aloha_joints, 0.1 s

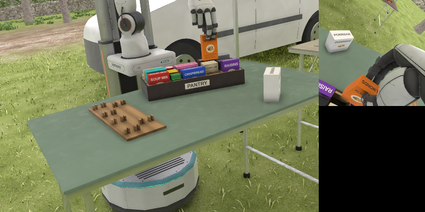R joints -34 -9 128 -57 54 66, 494 174 256, 0 -1 -100, 94 -34 0, 27, tips 22 44 176, 33 93 178, 9 92 178, -15 61 79, -31 60 72. Torso joints 516. Base. Camera 1697 -748 491, -83 43 -34, 50 86 -12
[-0.592, -0.154, 2.231, -1.002, 0.942, 1.154, 0.20, 0.022, 0.044, 0.176, 0.033, 0.093, 0.178, 0.009, 0.092, 0.178, -0.015, 0.061, 0.079, -0.031, 0.060, 0.072, 0.516, 0.000, 0.000, 0.000]

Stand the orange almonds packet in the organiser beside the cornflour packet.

[-0.607, -0.130, 2.227, -0.991, 0.897, 1.173, 0.10, 0.023, 0.060, 0.172, 0.033, 0.086, 0.176, 0.008, 0.084, 0.175, -0.015, 0.062, 0.079, -0.030, 0.059, 0.073, 0.516, 0.000, 0.000, 0.000]
